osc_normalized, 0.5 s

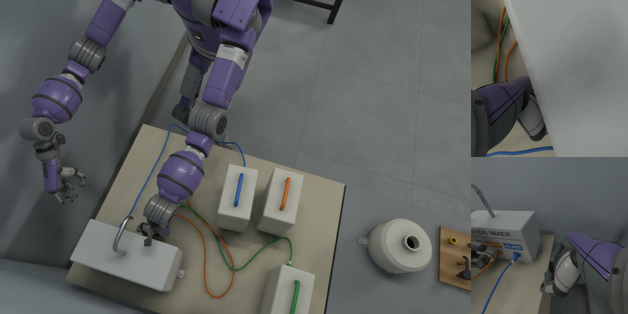R 692 0 902, -17 55 -82, 98 16 -10, 12, tips 18 28 106, 18 66 107, 7 43 74, -10 40 66. L 687 217 823, 41 -65 -64, 30 -56 77, 1, tips 16 -35 106, 18 -59 108, 6 -45 63, -10 -43 56. Base. Camera 719 518 1840, -38 -17 -91, -51 86 5

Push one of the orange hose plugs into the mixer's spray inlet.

[0.000, 0.000, 0.000, 0.000, 0.000, 0.000, 0.74, 0.000, 0.000, 0.000, 0.000, 0.000, 0.000, 0.000, 0.000, 0.000, 0.000, 0.000, 0.000, 0.022, 0.009, 0.001, -0.007, 0.032, -0.008, 1.00, 0.000, 0.000, 0.000, 0.000, 0.000, 0.000, 0.000, 0.000, 0.000, 0.000, 0.000, 0.000, 0.000, 0.000, 0.000]
